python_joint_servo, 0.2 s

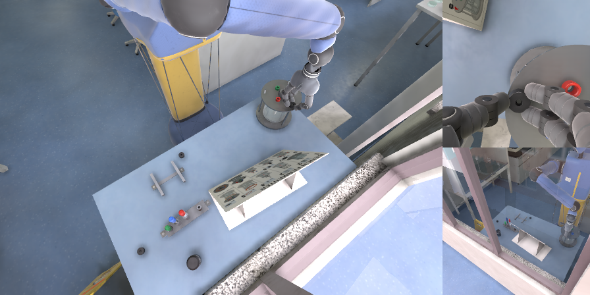R joints 110 -1 -113 96 -65 17 -1, 679 205 195, 0 1 -100, -99 -14 0, 15, tips 0 -19 176, 15 20 178, -15 18 178. Torso joints 790. Base. Camera 962 -373 922, -35 24 -90, 55 83 0
arm.servo_j([1.919, -0.011, -1.964, 1.682, -1.132, 0.300, -0.016])
arm.gripper.move(0.015)
arm.move_thumb(0.000, -0.019, 0.176)
arm.move_index(0.015, 0.020, 0.178)
arm.move_middle(-0.015, 0.018, 0.178)
torso.move(0.790)
base.move(0.000, 0.000, 0.000)

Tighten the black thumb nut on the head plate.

arm.servo_j([1.887, 0.002, -1.921, 1.677, -1.186, 0.277, 0.375])
arm.gripper.move(0.000)
arm.move_thumb(0.000, -0.001, 0.169)
arm.move_index(0.015, 0.005, 0.173)
arm.move_middle(-0.015, 0.003, 0.172)
